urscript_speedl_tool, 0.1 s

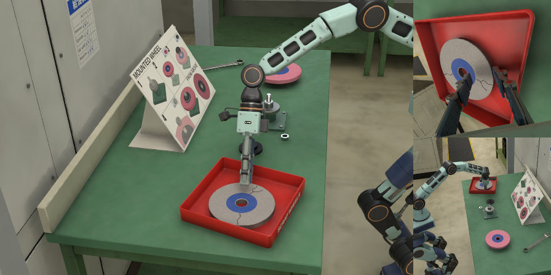R 65 887 1171, -11 86 -51, 18 52 84, 48. Base. Camera 935, -3 54 84, 100 5 0

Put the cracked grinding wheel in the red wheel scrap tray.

speedl(in_tool([0.000, -0.013, -0.218, 0.00, 0.00, 0.00]), a=5)
rq_move(166)
set_base([0.000, 0.000, 0.00])
